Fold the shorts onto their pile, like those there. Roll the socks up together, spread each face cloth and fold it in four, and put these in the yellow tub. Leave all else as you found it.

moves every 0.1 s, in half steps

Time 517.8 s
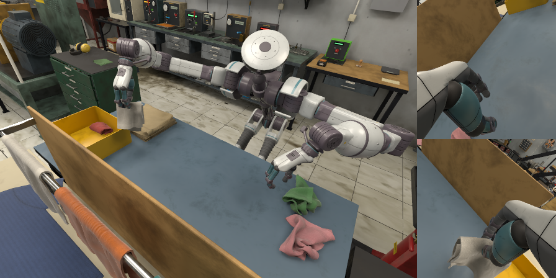C537 R409628481500600500476500403003t518548651i530571654m506572655e428619610 L580663402500600500595500532047t521475653i530409655m506409654e710635442

R438500543500526500500e505502532
R438500543501524501500e504498527
R437500544501522501500e506500531
R437500544501522501500
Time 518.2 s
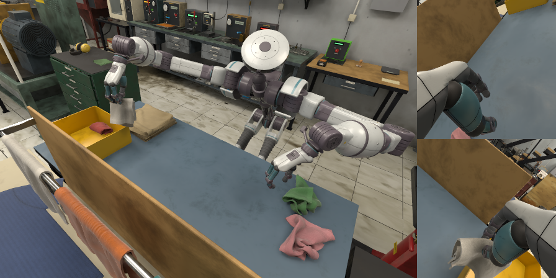C537 R398628489500600500461500408003t517548651i530571654m506572655e429619616 L580663402500600500595500532047t521475653i530409655m506409654e710634442

R437500544500520500500
R438502543500520500500t507525490
R444502540500518500500
R449500534500516503500
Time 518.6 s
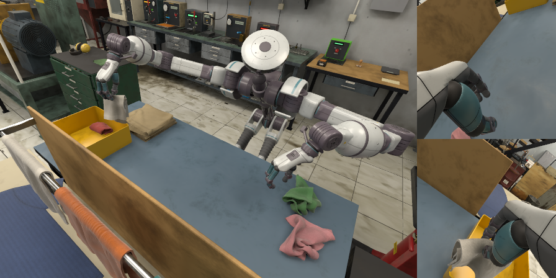C537 R384628498501600500448500415003t516548651i530570654m506572655e430621620 L580663402500600500595500532047t521475653i530409655m506409654e710634442

R458500529500512503500
R466502523501510501500e504494513
R475508517e503494508
R483514511500504500500e503500511
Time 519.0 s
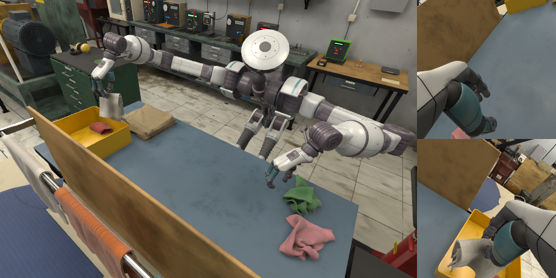C537 R377629503500600500442500418003t516548651i530570654m506572655e430620623 L580663402500600500595500532047t521475653i530409655m506409654e710634442

R486526509500504500500m501489495e502516513
R489536509e502512513
R490546507
R493548504500502500500
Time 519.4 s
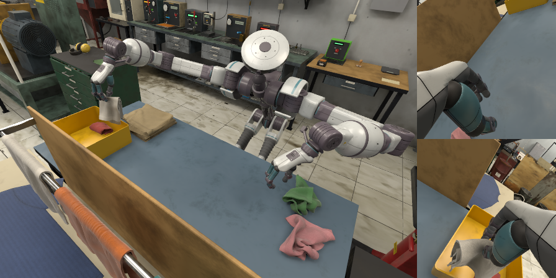C537 R375636505500600500441500419003t516548651i530570654m506572655e431623625 L580663402500600500595500532047t521475653i530409655m506409654e710635441

R496544501
R497544500
R500544500
R500542500
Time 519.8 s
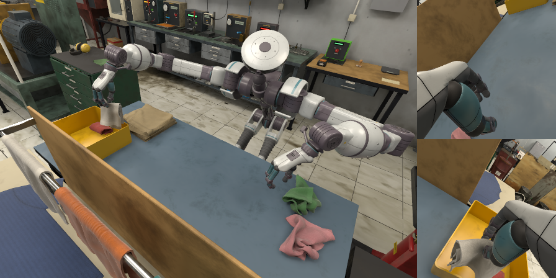C537 R374643505500600500440500420003t516548651i530570654m506572655e431626627 L580663402500600500595500532047t521475653i530409655m506409654e710635442

R500544500
R499542499
R499540499
R500534500
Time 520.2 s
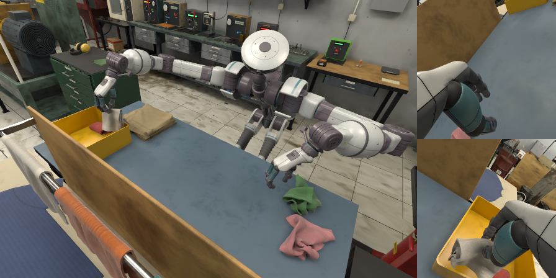C537 R374653505500600500440500420003t516548651i530570654m506572655e431629629 L580663402500600500595500532047t521475653i530409655m506409654e710635442

R500526500
R500518500
R500508500
hold
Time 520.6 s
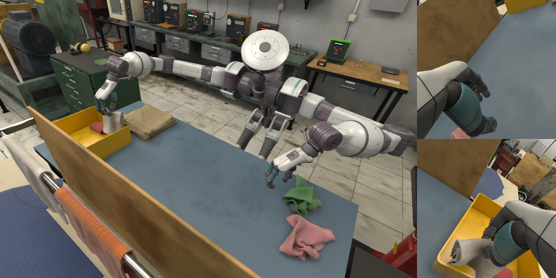C537 R374657505500600500440500420003t516548651i530570654m506572655e431630630 L580663402500600500595500532047t521475653i530409655m506409654e710635441

hold
hold
hold
hold
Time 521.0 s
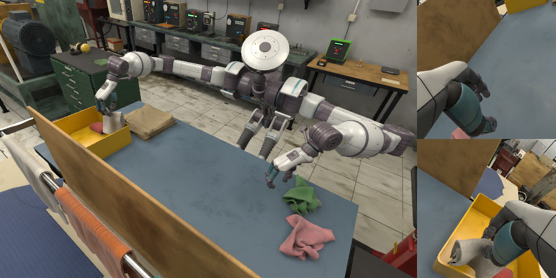C537 R374657505500600500440500420003t516548651i530570654m506572655e431630630 L580663402500600500595500532047t521475653i530409655m506409654e710635441

hold
hold
hold
hold
